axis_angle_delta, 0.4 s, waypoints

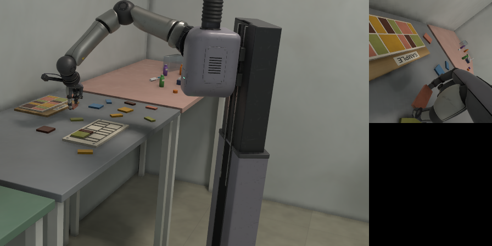R 481 -309 52, -3 -4 -100, -34 -94 4, 28, tips 13 11 105, 12 66 105, 5 37 53, -8 35 48. Base. Camera 471 1589 605, -21 -93 -30, -98 19 9

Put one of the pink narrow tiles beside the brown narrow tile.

position: -1.6 5.2 0.0; rotation: -0.07 0.12 0.99 20.7; gripper: 1.3; thumb: 0.1 1.4 -0.2; index: 0.1 -1.4 -0.2; middle: 0.0 0.0 -0.1; ring: 0.0 0.1 -0.1
base: 0.0 0.0 0.0
